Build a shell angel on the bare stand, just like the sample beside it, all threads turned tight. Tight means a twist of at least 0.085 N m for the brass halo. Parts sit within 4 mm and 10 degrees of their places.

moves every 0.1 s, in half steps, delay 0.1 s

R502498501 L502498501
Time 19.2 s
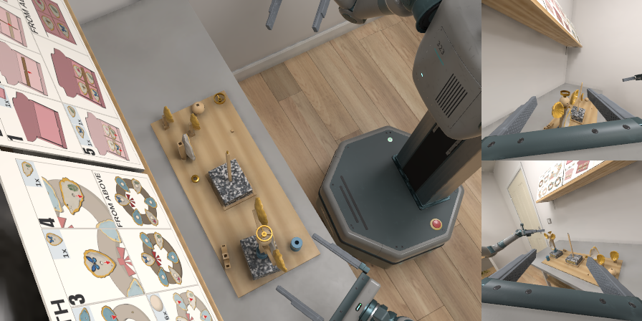C567 R534776468468515406415538535128e598839539 L530777310421507561558477578128e665796271

B505502500
B516507500
B531514500
B542519500
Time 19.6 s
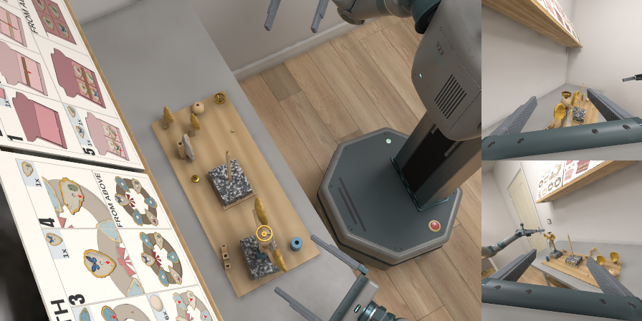C567 R532776466468515406414538535128e596839538 L528776308421507561558477578128e663796269

B546521500
B540518500
B528513500
R512496511
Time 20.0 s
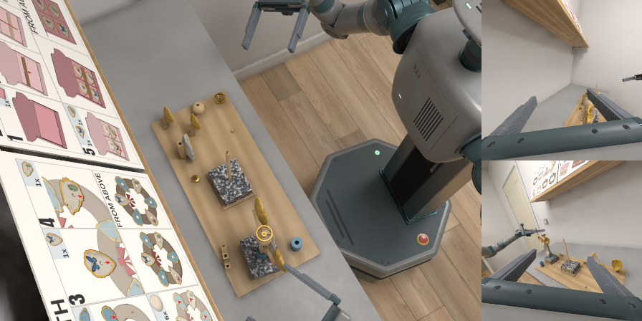C567 R516777450468516406415538535128e582839524 L512779293421507561558476578128e650796255

hold
hold
hold
hold
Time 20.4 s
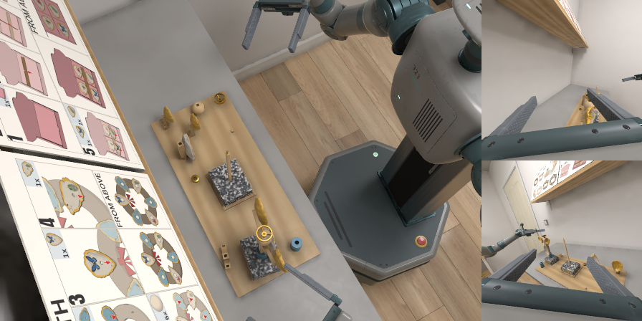C567 R518776451468515406414538535128e581839522 L514777294421507561558477578128e648795253

hold
hold
hold
hold
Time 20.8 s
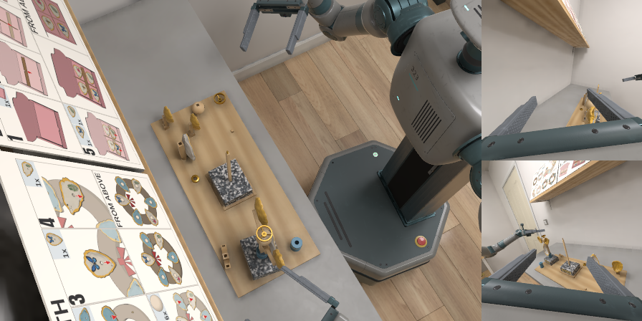C567 R516776450468516406415538535128e580839522 L513778293421507561558477578128e648796253

hold
hold
hold
R503498499
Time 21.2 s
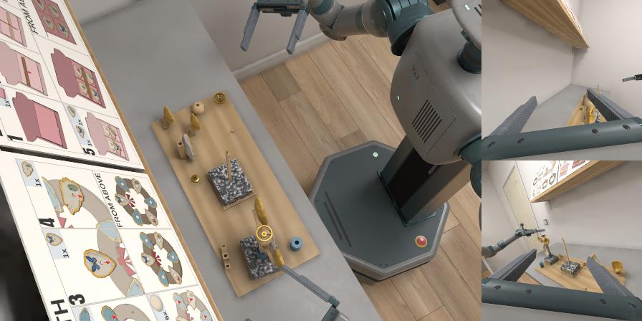C567 R516776450468516406415538535128e580839522 L513778293421507561558477578128e648796253

R502496497499498502500
R501492491
R500488486498494503500
R499484480498492503500
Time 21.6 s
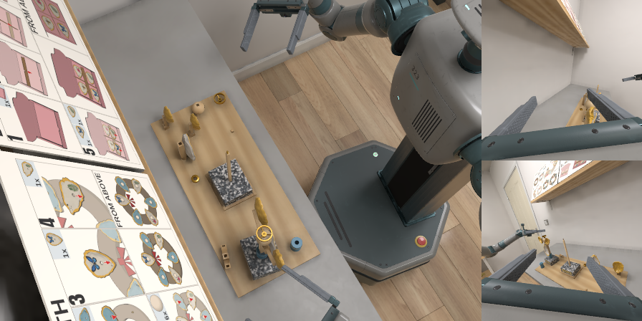C567 R516776449469515406414538534128e580839522 L513777293421507561558477578128e648796253

R499480473495490504500
R499478466495488504500
R501472460494486506500
R501468455496484507500e443496481
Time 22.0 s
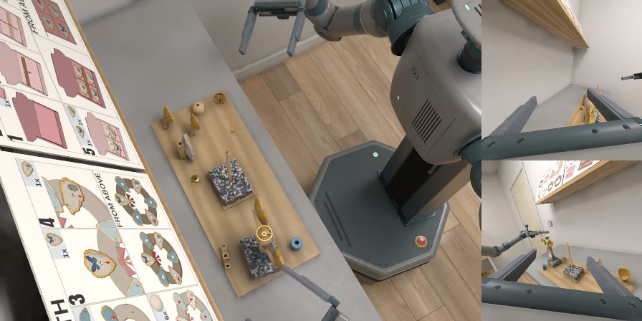C567 R516773445474513404412537529128e576838521 L513777293421507561558477578128e648796253

R503464449494482508500
R503460445494480508500
R507458440493480510500
R509454436493478510500
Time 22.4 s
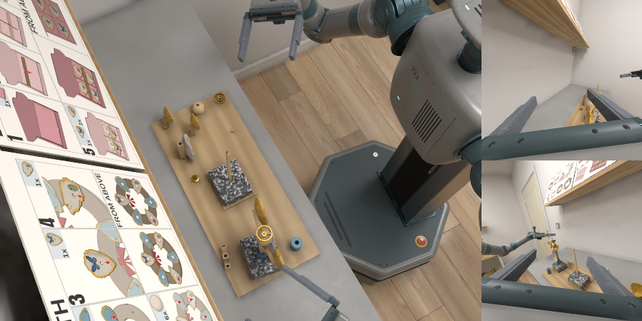C567 R516768437483509402408534519128e566837518 L513777293421507561558477578128e648796253

R512452431495476511500
R515448428495474511500
R518448426497474512500
R524446425497472512500e410460469
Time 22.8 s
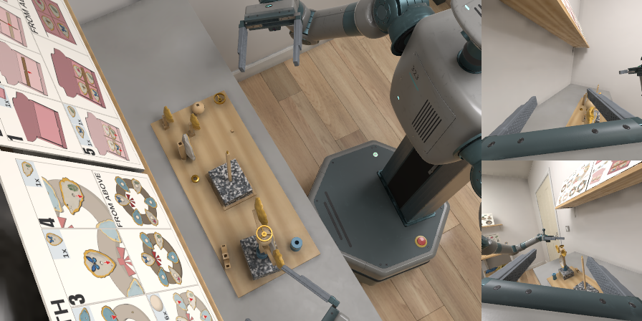C567 R517761426495506400405529506128e554833514 L513777293421507561558477578128e648796253

R527446424498472513500e409454470
R530446424499472512500e408446472
R534448424501472513500e409442470
R538450422503472514500e410436469
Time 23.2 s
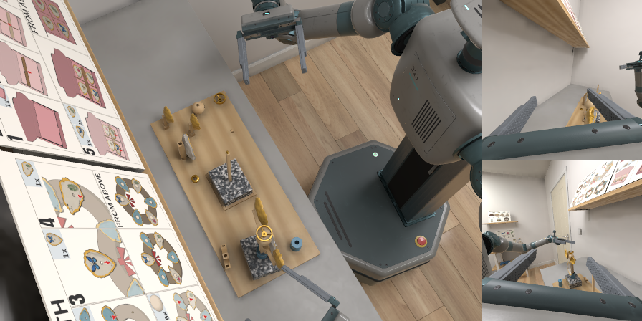C567 R521753414510505401403523492128e540827509 L513778293421507561558477578128e648796253

R542454422504472515500e412430470
R546458425507474514500e414424471
R546462427508476513500e417418473
R547466430510476514500e421412474
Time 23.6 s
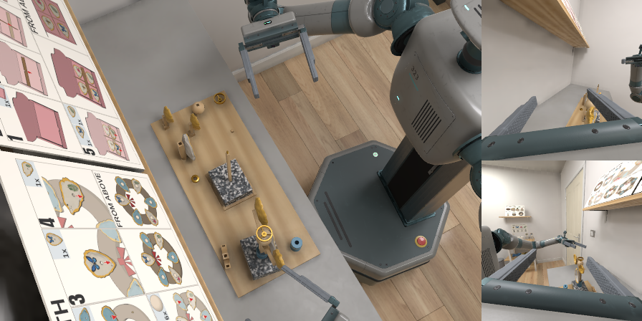C567 R527746402524509403404516478128e526816504 L513778293421507561558477578128e648796253

R546472435513478513500e426408474
R545476436513478513500e431404478
R543482440514482514500e437400479
R541488443514484514500e443396484
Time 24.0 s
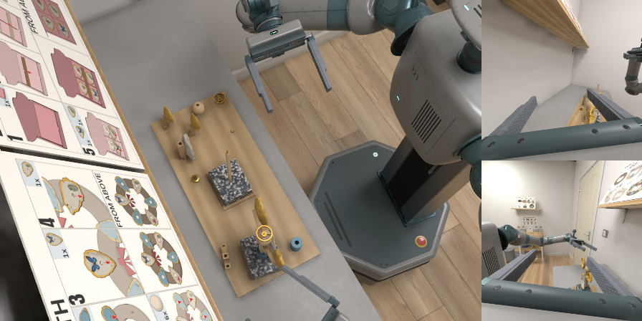C567 R534742391535518408406511467128e514802500 L513778293421507561558477578128e648796253

R538492446517486514500e448394484
R535498451517488514500e455394489
R530502455518490512500e461392490
R524506461518492512500e467394495
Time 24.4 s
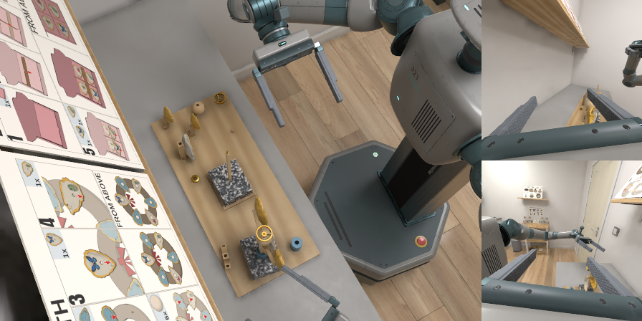C567 R540741382540528413408508460128e506786498 L513778293421507561558477578128e648796253

R517510463518494512500e473394497
R512512467518496512500e478396500
R507514471518498512500e483398503
R501516477518500512500e488402499
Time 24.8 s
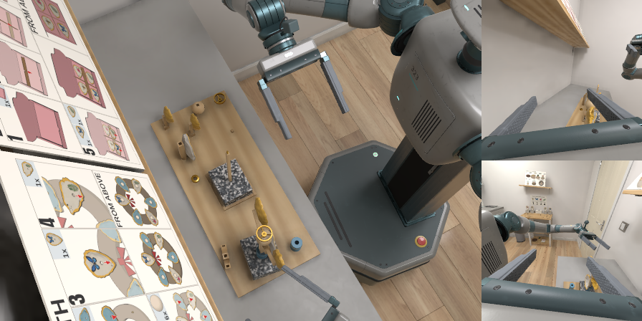C567 R542743376541539418410506458128e501770497 L513777293421507561558477578128e648796253

R498516482517502511500e494406506
R493518486517504511500e497410508
R489516488515506510500e502414508
R484516492515506510500e504418508
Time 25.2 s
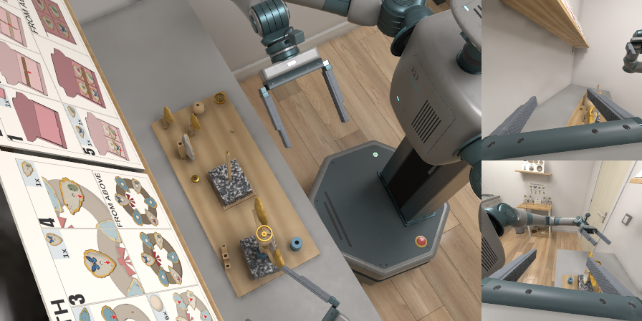C567 R542745373538549422409505459128e499755498 L513778293421507561558477578128e648796253

R482514495513506509500e508422510
R481514497513508509500e509426511
R477512499512508508500e511434509
R478510500510508507500e511442509
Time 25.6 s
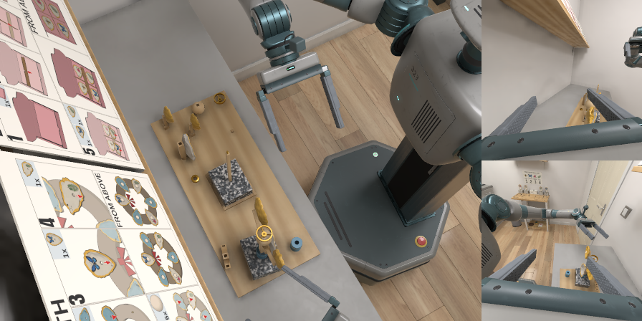C567 R539748371533556424408503462128e500742499 L513778293421507561558477578128e648796253

R477508502509508508500e511448509
R478506504507508507500e512452508
R479506506507508507500e512456508
R482504505e512462508
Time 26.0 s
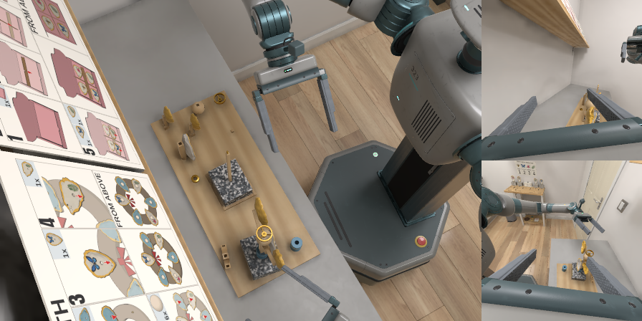C567 R535749371528561426406501466128e502734501 L513777293421507561558477578128e648796253

R485504504505506503500e508472506
R487502506505504503500e507476504
R489502505503504502500e505484503
Re504486501
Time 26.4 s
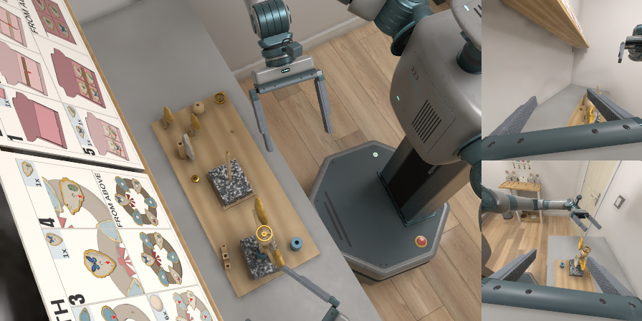C567 R533750371525564427405501469128e504728502 L513777293421507561558477578128e648796253

R497500505502502501500
hold
R501498503
hold
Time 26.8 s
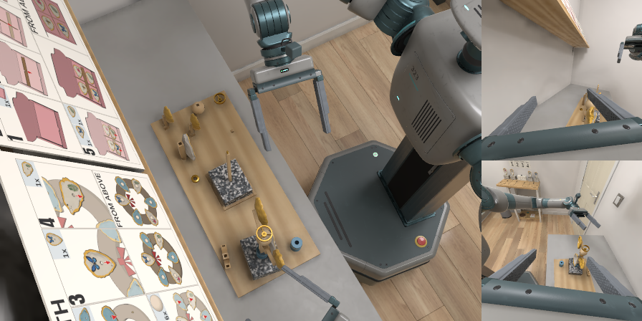C567 R532750372524564427405500470128e504726503 L513777293421507561558477578128e648796253

hold
hold
hold
R504498505
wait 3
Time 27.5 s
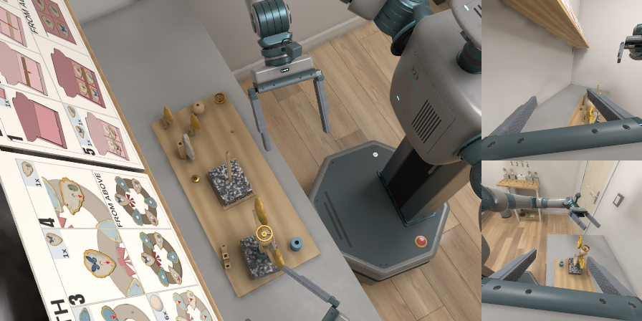C567 R532750372523564427405500470128e504726503 L513778293421507561558477578128e648796253

hold
R503520495
R504544483500500500495
R507578468
R507602457499500502484
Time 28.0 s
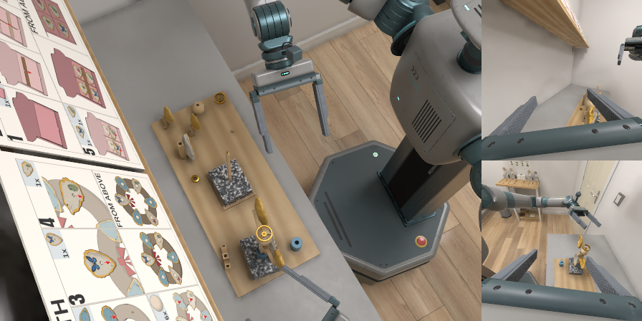C567 R532754370523564427405500470123e504727502 L513777293421507561558477578128e648796253

R507618450
R508628448499500502484e472556448
R510632446e474558439
R511632445500500500484e474564434
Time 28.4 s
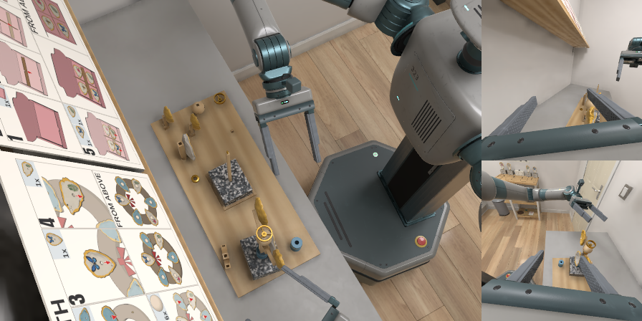C567 R533772362523564427405500470091e500734495 L513778293421507561558477578128e648796253

R511634445e475574437
R510634446500502500484e479582435
R510634446e481584435
R510632446499500502495e488592432
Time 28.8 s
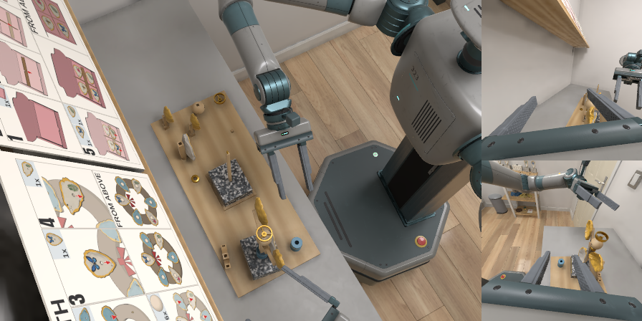C567 R534793353523565427405500470059e496744485 L513778293421507561558477578128e648795253

R509632443e491594434
R508632445e496596437
R508628448e502598439
R508620452e506592444
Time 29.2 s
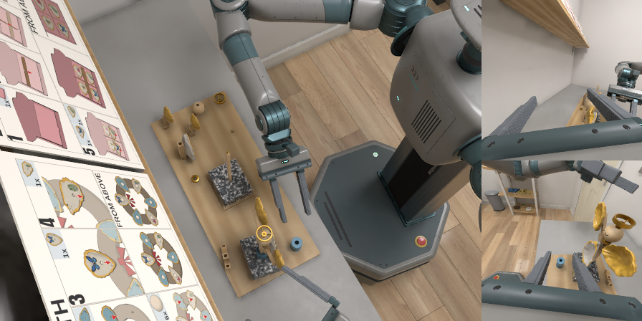C567 R535813344523564427405500469054e495758475 L513777293421507561558477578128e648795253

R510598461e507578457
R507576471e507558464
R505546482e506536477
Re503520488
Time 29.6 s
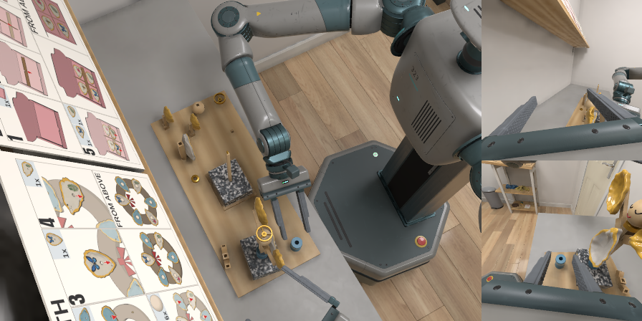C567 R536829338523564427405500469054e496771468 L513778293421507561558477578128e648795253

hold
hold
hold
hold
R504520493498502499500
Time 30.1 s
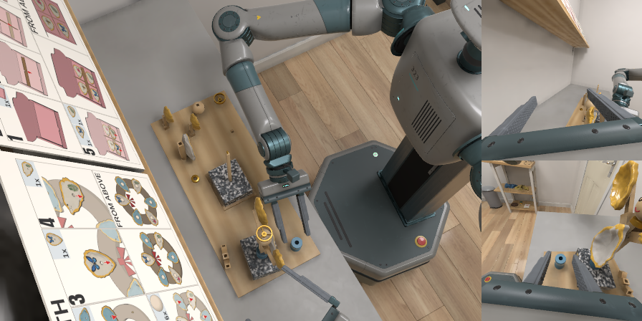C567 R536830337523564427405499469054e496773466 L513778293421507561558477578128e648795253

R510542485
R512558479e509544475
R510558478e510542471
R511550481
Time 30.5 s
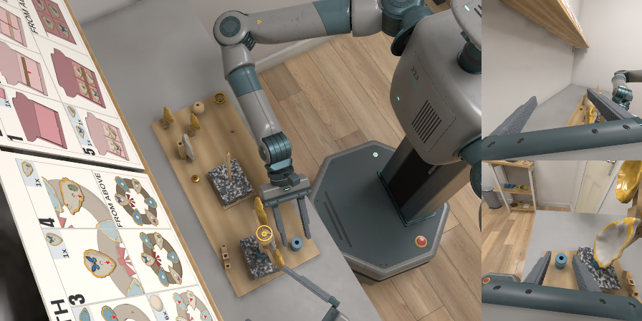C567 R537835335523564427405500470054e497778465 L513778293421507561558477578128e648795253

R507540486500500500500
R506526492
hold
hold
